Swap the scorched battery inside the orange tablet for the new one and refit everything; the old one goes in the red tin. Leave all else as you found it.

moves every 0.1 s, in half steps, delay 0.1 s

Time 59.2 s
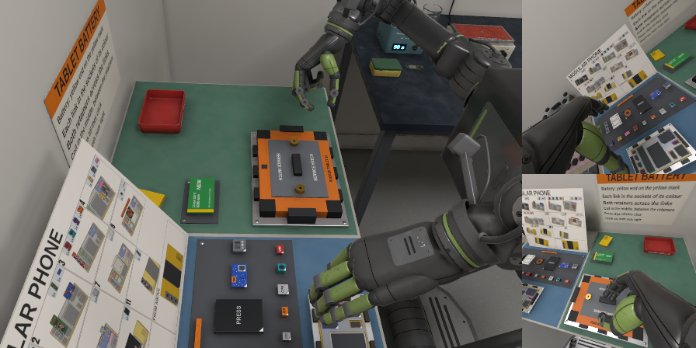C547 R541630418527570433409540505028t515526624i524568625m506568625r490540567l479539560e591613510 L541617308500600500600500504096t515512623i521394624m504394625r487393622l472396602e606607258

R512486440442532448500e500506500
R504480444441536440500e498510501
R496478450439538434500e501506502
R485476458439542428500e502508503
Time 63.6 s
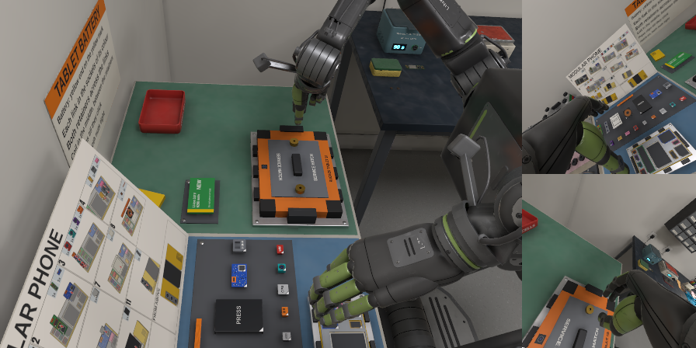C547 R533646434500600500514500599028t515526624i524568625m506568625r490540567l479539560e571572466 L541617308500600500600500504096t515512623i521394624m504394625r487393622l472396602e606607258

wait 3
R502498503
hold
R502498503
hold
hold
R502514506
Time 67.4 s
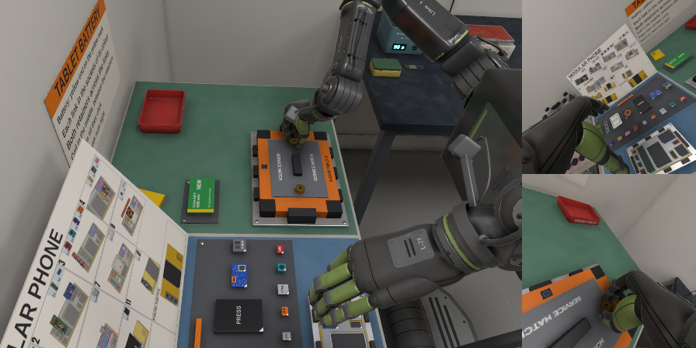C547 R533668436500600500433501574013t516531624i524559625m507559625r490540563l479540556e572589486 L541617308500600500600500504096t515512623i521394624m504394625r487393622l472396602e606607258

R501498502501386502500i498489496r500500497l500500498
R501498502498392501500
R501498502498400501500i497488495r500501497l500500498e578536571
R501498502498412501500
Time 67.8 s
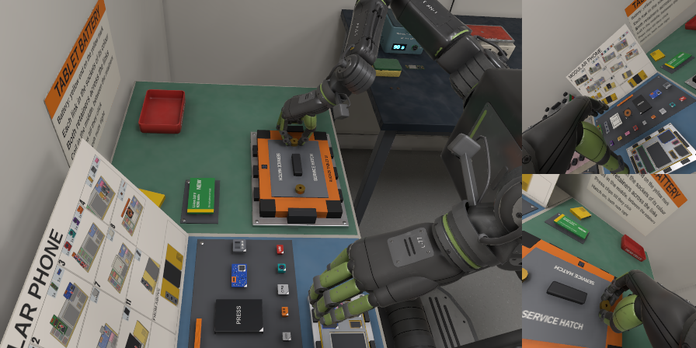C547 R532668436501600500400501500013t516531624i524559625m506559625r490540560l479540554e588599505 L541617308500600500600500504096t515512623i521394624m504394625r487393622l472396602e606607258

R501498502498422501500r500501498l500501498
R501498502499428498500
R500498500499432498500
R500498500498434501500t500524491i498485495m500489495r499501499l500501499e506524508
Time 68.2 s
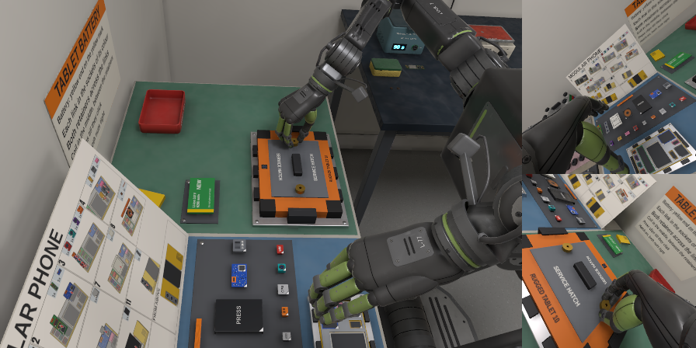C547 R532668436500600501417501444013t516532624i523561626m506558625r490541557l479541552e595602510 L541617308500600500600500504096t515512623i521394624m504394625r487393622l472396602e606607258

R500498500498434501500e499538508
R500498500500434500500t500522492i499487495m500491496l500501499e487544503
R501498502500426500500t501518494i499489496m500493497r500501499e472550494
R503498500500416500500t501516494i498490496m499494497e461546485
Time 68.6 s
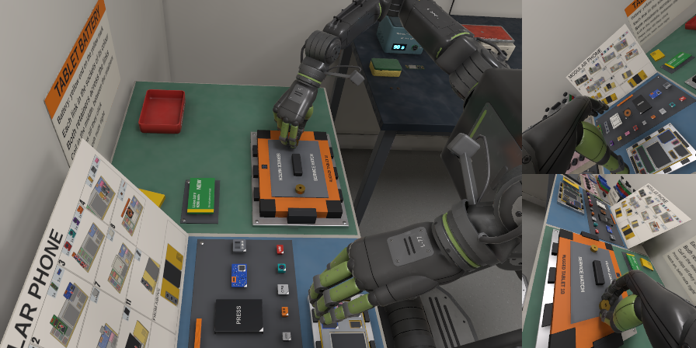C547 R532668436500600500454501411012t514532624i524560626m506558625r490541557l478542551e593612511 L541617308500600500600500504096t515512623i521394624m504394625r487393622l472396602e606607258

R503498500500408500500t502519493i497488496m499492496r500502499
R503498500500398500500t502522492i497487495m499490495
R503498500498388501500t502522492i498486495
R503498500498384501500t501516495i498489496m500493497
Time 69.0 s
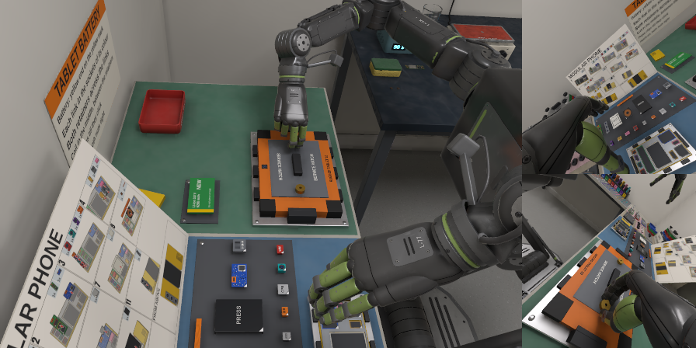C547 R532668436500600500525500403012t515532624i524561626m506558625r490543556l478542551e579617502 L541617308500600500600500504096t515512623i521394624m504394625r487393622l472396602e606607258

R504498502501384502500e422498426
R504498502501384502500t502516495i498489496e435484426
R504498502501384502500t502518494i498488496
R502498503501386502500t502516495i499489496e455474432
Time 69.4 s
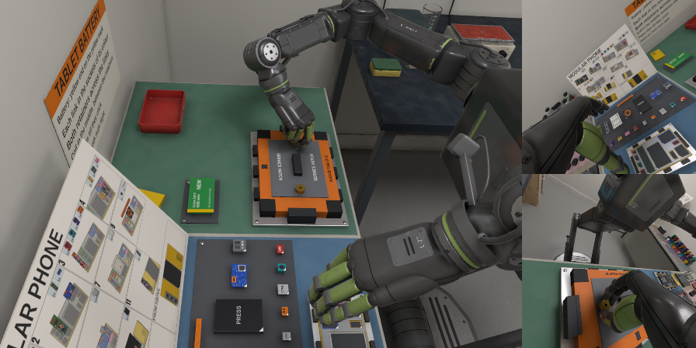C547 R533668435500600499591500458013t514532624i524560626m506558625r490543556l478542551e564616487 L541618308500600500600500504096t515512623i521394624m504394625r487393622l472396602e606607258

R502498503500384500500e465438431
R502498503502384499500t502517494i498489496e475436438
R502498503503400500500e487448454
R501498504500444500500
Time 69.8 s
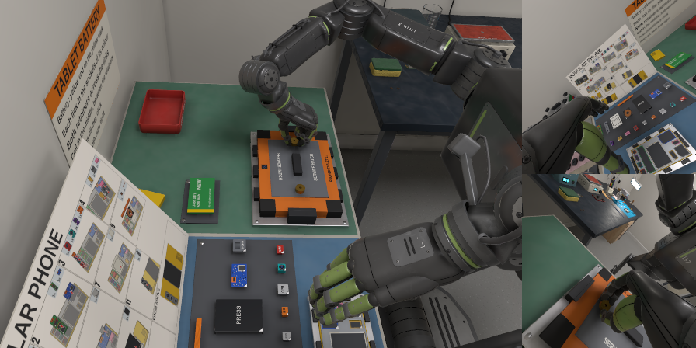C547 R533668435500600500591500542012t514532624i524560625m506558625r490543556l478542551e559604474 L541617308500600500600500504096t515512623i521394624m504394625r487393622l472396602e606607257

R501498504500482500500 L502496503
hold
Rt503520493i498488496m500492496
Rt502514496i499492498m500495498
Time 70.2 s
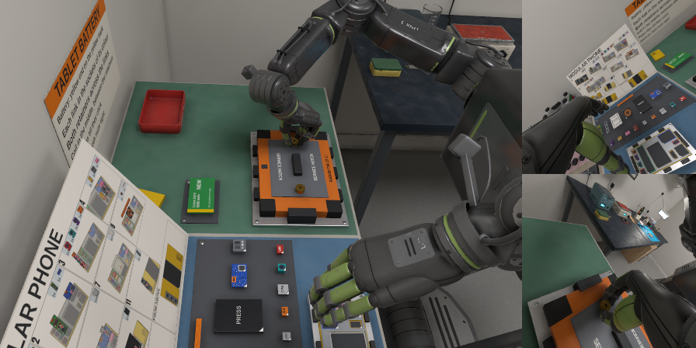C547 R533668435500600501583499556013t514532624i523560625m506558625r490543556l478542551e559603474 L541617308500600500600500504096t515512623i521394624m504394625r487393622l472396602e606607258

Rt501503499i500498499m500499499
R501498504498508501500t500498500i500502500m500502500e501496502
R501498502498522501500t500496500i500504500m500504500e502496503
R501498502500542500500t500495500i500506500m500507500r500499501l500500501
R501498502500572500500t501496500m500508500r500498504l500498504
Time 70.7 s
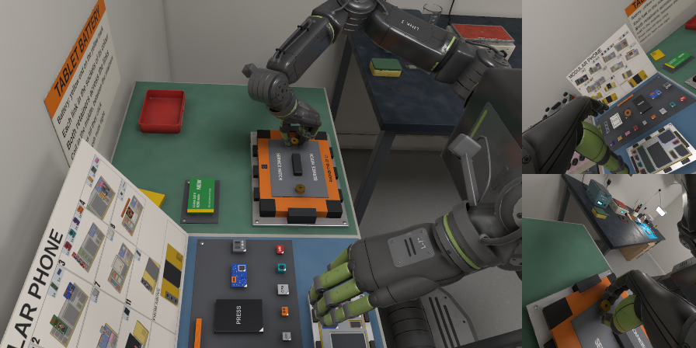C547 R533668436500600501589500546019t514528624i524563626m506562625r490543556l478542551e559603474 L541617308500600500600500504096t515512623i521394624m504394625r487393622l472396602e606607258

R501500502498596501500t501499500m500505500l500499503e517512538
R501500502498606501500m500501500r500498506l501498505
R501498502498608501500r500500504l500500503e534504557
R503498500497608500500r500500504l500500503
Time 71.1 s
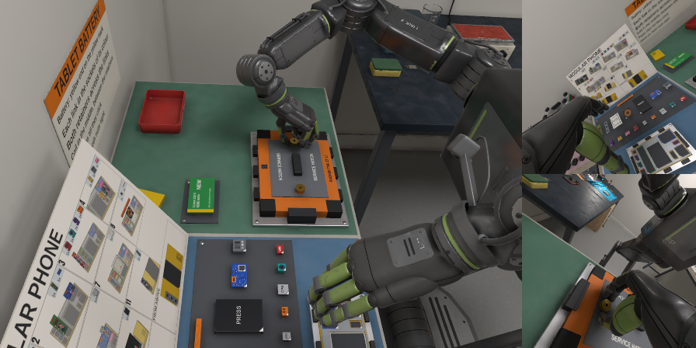C547 R532668436500600501597500477026t515526624i524567625m506567625r490541561l478540555e564605485 L541617308500600500600500504096t515512623i521394624m504394625r487393622l472396602e606607257

R501496502500608500500r500500502l500500502e555496568
R501498502500606500500r500500502
R501498502498606501500r500500502l501500501
R501498502498608501500l501500501
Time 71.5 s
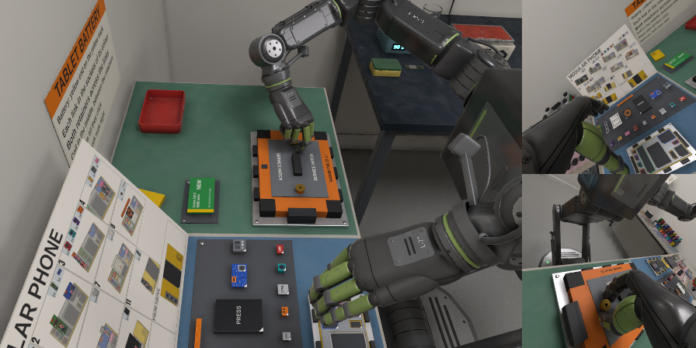C547 R532668436500600501549501413025t515526624i524567625m506567625r490541564l478540558e578605499 L541617308500600500600500504096t515512623i521394624m504394625r487393622l472396602e606607258

R503496500498604501500r500499501
R503496500498594501500
R502498499500586500500l500499501
R502498499500576500500e537478515
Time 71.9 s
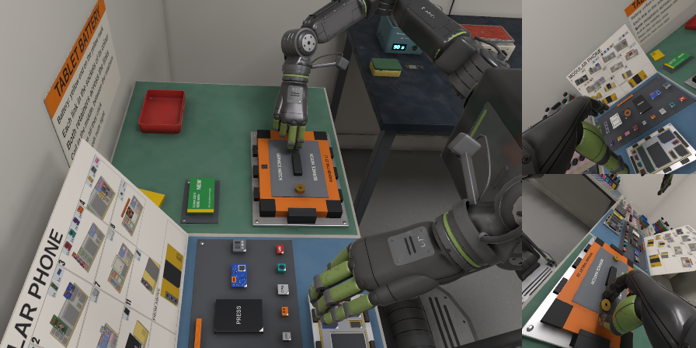C547 R532668436500600501476501403025t515526624i524567625m506567625r490540566l479540559e591604509 L541617308500600500600500504096t515512623i521394624m504394625r487393622l472396602e606607258

R502498499500568500500
R503498500500564500500e516490505
R503498500500564500500e511508507
R501498502500566500500e501518504
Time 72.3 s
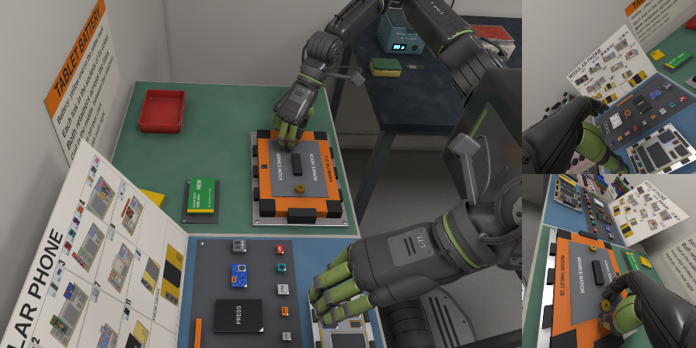C547 R533668436500600501431501427025t515526624i524567625m506567625r490540566l478539560e596602510 L541617308500600500600500504096t515512623i521394624m504394625r487393622l472396602e606607258

R501498502500570500500e490522500
R500498500500574500500e474524492
R498498501500584500500e455524481
R498498501500592500500
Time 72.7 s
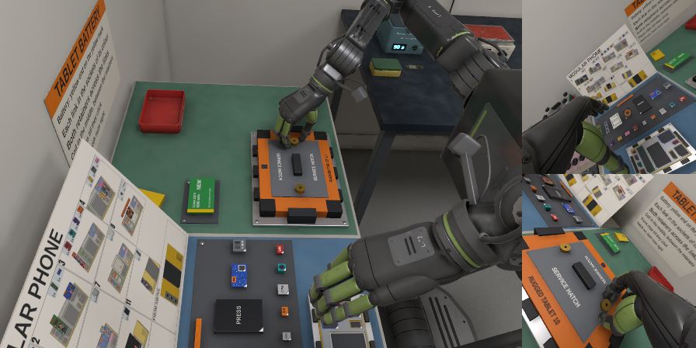C547 R533668436501600500404501473025t515526624i524567625m506567625r490540566l478539560e590607509 L541617308500600500600500504096t515512623i521394624m504394625r487393622l472396602e606607258

R500498500500600500500
R502498499500606500500
R502498499502608499500e415472417
R503500500502608499500
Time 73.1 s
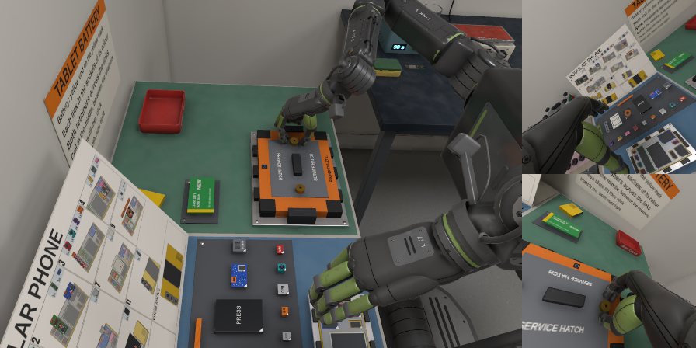C547 R532668436500600499412501548025t515526624i524567625m506567625r490540566l478539560e573603495 L541617308500600500600500504096t515512623i521394624m504394625r487393622l472396602e606607258

R503498500502608499500e440466413
R504500502503608498500e454448412
R502496503503608498500e469444418
R503496500502604499500e479456430
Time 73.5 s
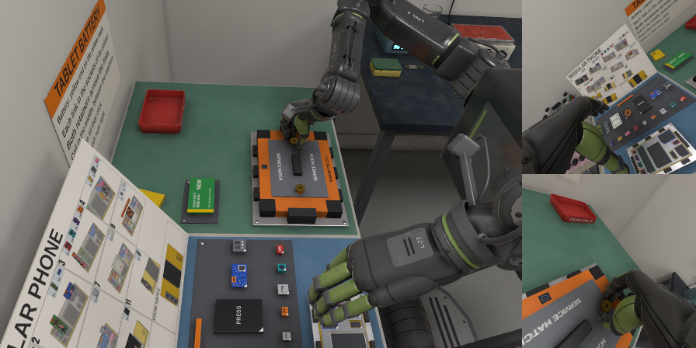C547 R533668436500600500475500597025t515526624i524567625m506567625r490540566l478539560e563595477 L541617308500600500600500504096t515512623i521394624m504394625r487393622l472396602e606607258

R502496499500566500500
R501498502498524501500
hold
hold
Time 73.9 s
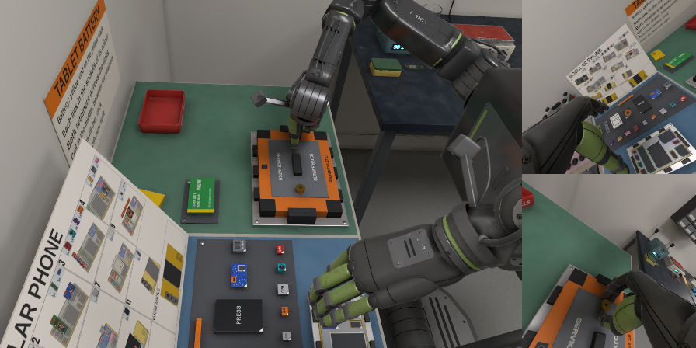C547 R533668436500600500515500599025t515526624i524567625m506567625r490540566l478539560e562592472 L541617308500600500600500504096t515512623i521394624m504394625r487393622l472396602e606607257

R501498502500498500500t500504500i500495500m500495500
hold
R501498502500498500500i500494500m500495500
Rt500503501i500494500m500495500
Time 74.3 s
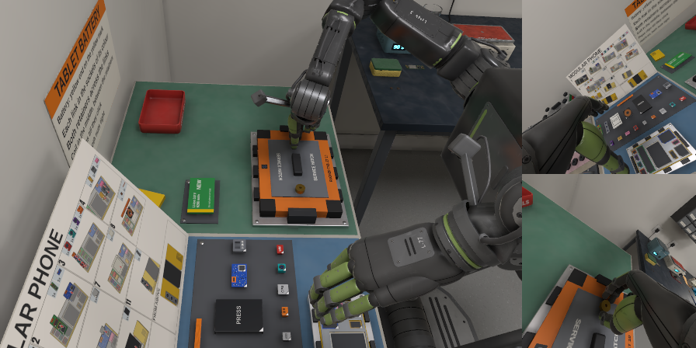C547 R533668436500600500514500599018t515529624i524563626m506562625r490540566l478539560e562592472 L541617308500600500600500504096t515512623i521394624m504394625r487393622l472396602e606607257

R501498502500498500500t500498500i500494500m500495500
R501498502500494500500i500499500m500495500
R501500502500480500500t501506499i499496499m500498499
R501500502500458500500t501514497i498493497m500495497r500501498l501501498e510488510
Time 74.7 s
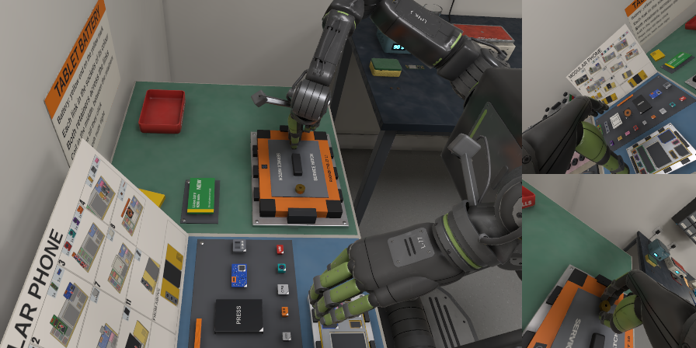C547 R533668436500600500510500600017t515528624i524560626m506558626r490540566l478539560e562592473 L541617308500600500600500504096t515512623i521394624m504394625r487393622l472396602e606607257

R500498500498426501500t502521494i498489496m500492495r500500497
R501498502498400501500t501515496i498492497m500494497l501500497
R501498502498388501500i498492497r500500497l501500497e545492564
R501498502500386500500t501516495i498491497m500493497r500500497
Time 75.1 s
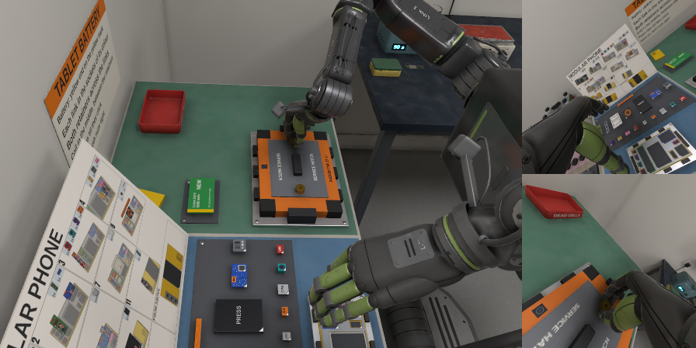C547 R533668436500600500451501587013t515531624i524559626m506558625r490540563l479539557e569590482 L541617308500600500600500504096t515512623i521394624m504394625r487393622l472396602e606607258

R501498502500386500500t501519494i498490496m500492496r500500497l500500498e565530594
R501498502498386501500t501519493i498489496r500500497l500500498
R501498502498394501500m499492496l500500498
R503496500500400503500t500519493r500501497l500501498
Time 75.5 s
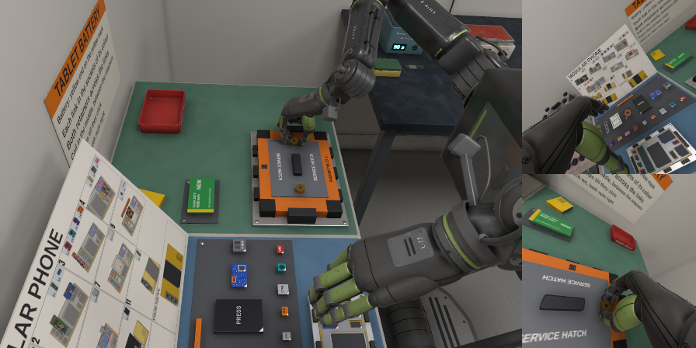C547 R532668436501600500402501520012t516531624i524559626m507558625r490540559l479540554e585597502 L541617308500600500600500504096t515512623i521394624m504394625r487393622l472396602e606607258

R502496499500410503500
R500498500500422500500
R500498500500428500500t500518494r499501499l500501499e529508518
R500496500500430500500
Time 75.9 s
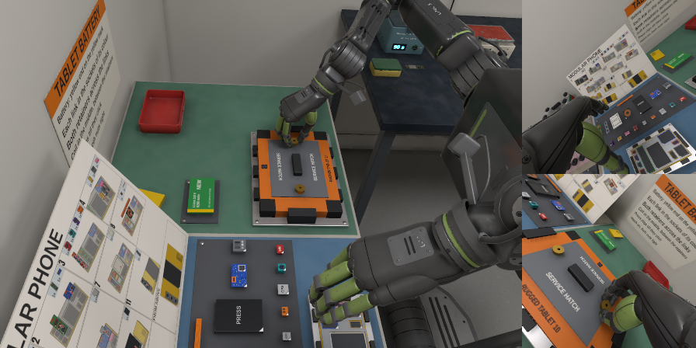C547 R532668436501600500410501456012t516532624i524560626m506558625r490541557l479541552e595602510 L541617308500600500600500504096t515512623i521394624m504394625r487393622l472396602e606607258

R500496500498432501500e509526511
R500496500498432501500r500501499l500501499e496548508
R501496502501432502500e487548503
R501498502501424502500e475546494
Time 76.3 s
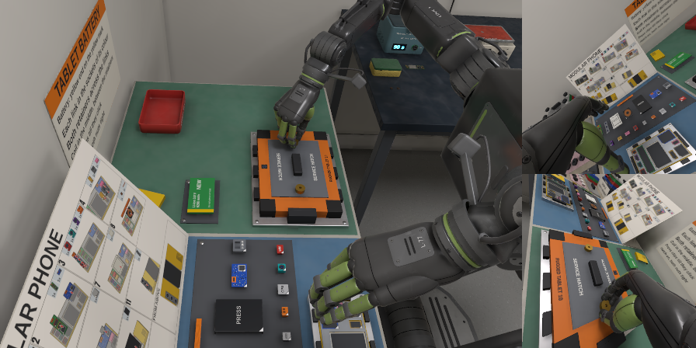C547 R532668436500600500444500417012t516532624i524560626m506558625r490542556l478542551e594610512 L541617308500600500600500504096t515512623i521394624m504394625r487393622l472396602e606607258

R501498502500416500500e459546483
R501496502500406500500
R503498500500394500500t499518494m500492497r500501500
R503498500500386500500
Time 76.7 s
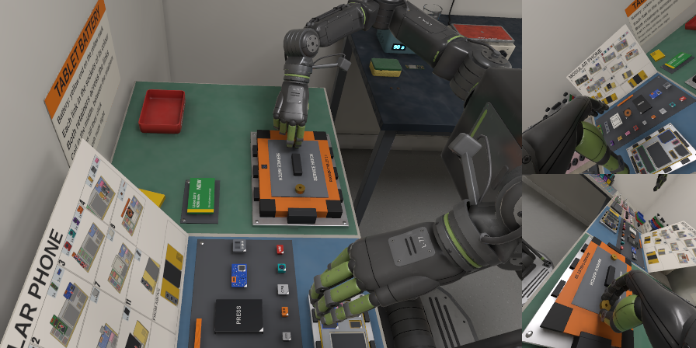C547 R532668436500600500506500400012t516532624i524560626m506558625r490542556l478542551e583617506 L541617308500600500600500504096t515512623i521394624m504394625r487393622l472396602e606607257

R503498500500382500500e419498431
R503498500503384500500
R503496500503384500500e429488421
R503496500503384500500
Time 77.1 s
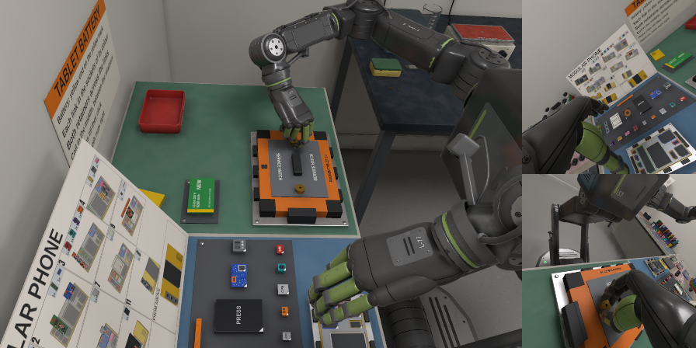C547 R532668436500600499580500440012t515532624i524560626m506558625r490543556l478542551e567617491 L541617308500600500600500504096t515512623i521394624m504394625r487393622l472396602e606607257

R503496500503382500500e454462427
R504494502503382500500e465430429
R504492502504382502500e478422436
R504492502504400502500e487446454
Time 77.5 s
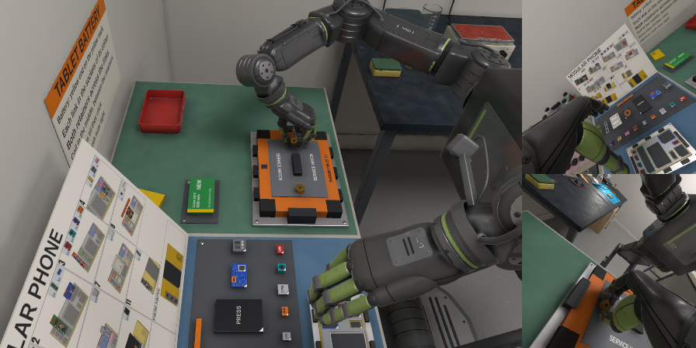C547 R533668436500600499597500523012t515532624i524560626m506558625r490543556l478542551e560606477 L541617308500600500600500504096t515512623i521394624m504394625r487393622l472396602e606607258

R502492503503444500500e494474476
Re498490491
Rt499519493m500492496
hold
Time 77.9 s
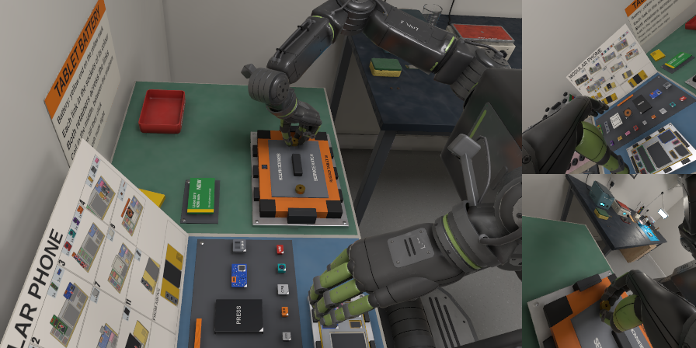C547 R533668436500600499583500555012t515532624i524559626m506558625r490543556l478542551e559603474 L541617308500600500600500504096t515512623i521394624m504394625r487393622l472396602e606607258

R502494503t499511497i499493498m500495498
R502498503t501502500i500499500m500499500
R501500502500506500500t501498500i500502500m500501500
R501498502500522500500t501497500i500504500m500504500
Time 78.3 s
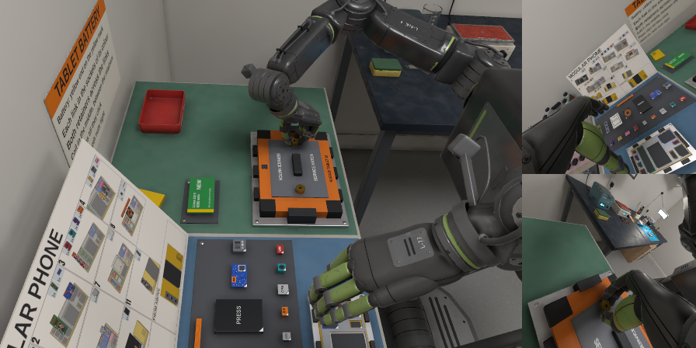C547 R533668436500600500584500555014t514530625i524560626m506559626r490543556l478542551e559603474 L541617308500600500600500504096t515512623i521394624m504394625r487393622l472396602e606607257

R501500502500544500500t501495499i500507499m500508499r500499501l500499501
R501500502500574500500t501495500i499507500m500508500r500498504l500500503e510508523
R501500502500598500500t500498500i499504500m500505500l500499504
R501498502500606500500t500501500i500501500m501501500r500499507l501498506e525510549
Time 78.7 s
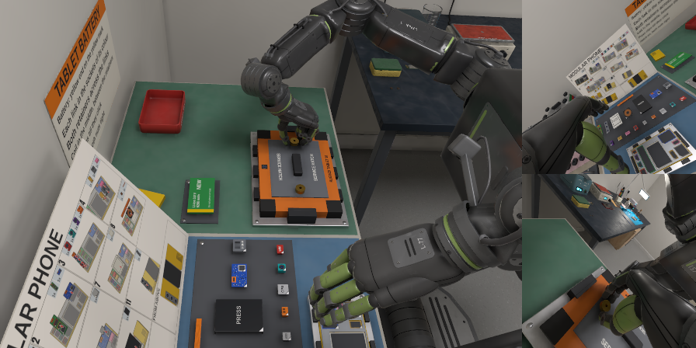C547 R533668435500600500599500515027t515525624i524567625m506567625r490541558l478542553e561605479 L541617308500600500600500504096t515512623i521394624m504394625r487393622l472396602e606607258

R501498502500606500500t500502500
R501498502501606502500r500500504l500499502e545502564
R503498500498606501500r500500502l500500502e555496568
R501498502498608501500r500500502
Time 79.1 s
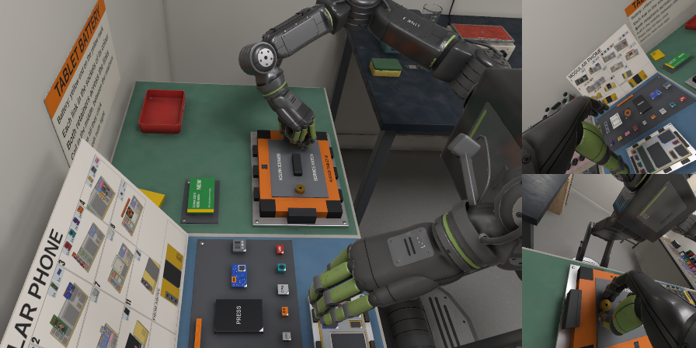C547 R532668435500600501579501438025t515527624i524567625m507567625r490541564l478540558e571605493 L541617308500600500600500504096t515512623i521394624m504394625r487393622l472396602e606607257

R502498503500606500500e569498566
R502498503500606500500l501499501
R503498500498602501500
R502498499498596501500
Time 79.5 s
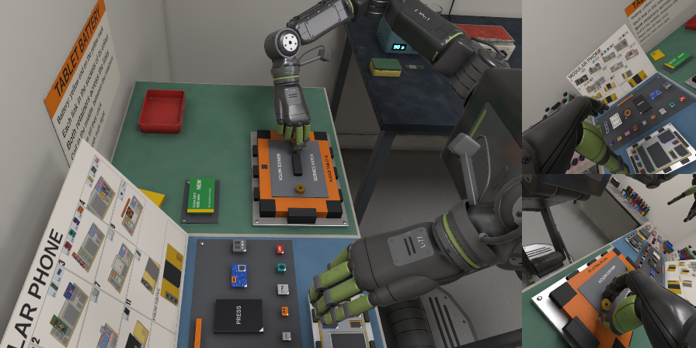C547 R532668436500600501509501400025t515527624i524567625m507567625r490541566l479539560e586605506 L541617308500600500600500504096t515512623i521394624m504394625r487393622l472396602e606607258

R502496499500588500500
R502498499500578500500
R502498499500570500500
R503498500500566500500e515500506
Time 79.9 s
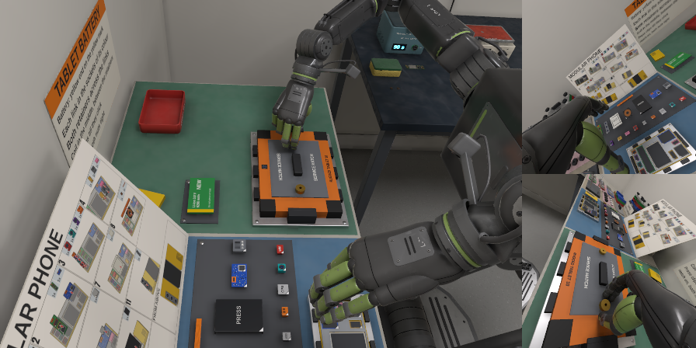C547 R532668436500600500448500414025t515527624i524567625m507567625r490541566l479539560e595602510 L541617308500600500600500504096t515512623i521394624m504394625r487393622l472396602e606607258

R503498500500566500500e510516510
R501500502500568500500e498522504
R500498503500570500500e486526498
R498496501500574500500
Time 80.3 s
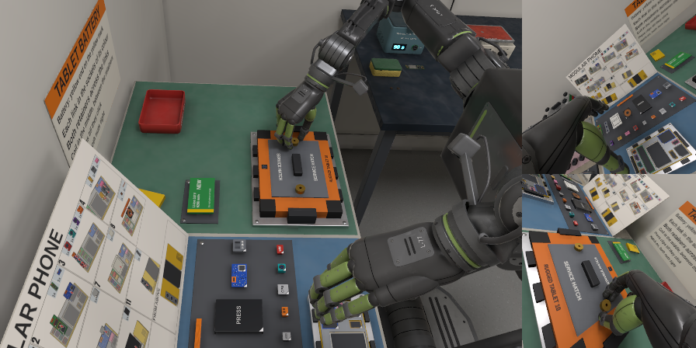C547 R533668436501600500413501450025t515527624i524567625m507567625r490541566l479539560e595606511 L541617308500600500600500504096t515512623i521394624m504394625r487393622l472396602e606607258

R500498500500582500500
R500498500500590500500
R500498500500596500500
R500500500502604499500
